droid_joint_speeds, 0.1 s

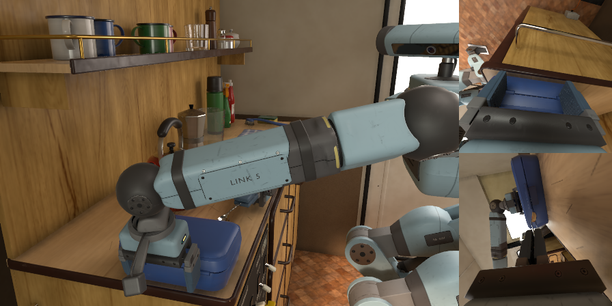R joints 66 -19 -78 62 -122 15 -88, 559 419 859, 24 96 -16, -4 -15 -99, 3. L joints -61 120 36 56 132 -79 -107, 626 711 844, 0 -24 -97, 100 0 0, 94. Torso joints 97. Camera 381 1182 1212, 25 -92 -29, -96 -27 0

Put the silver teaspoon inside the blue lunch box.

[0.01, -0.05, -0.01, -0.06, 0.02, -0.02, -0.01, 1.00, 0.00, 0.01, 0.00, 0.02, 0.00, 0.01, 0.02, 0.00, 0.000]
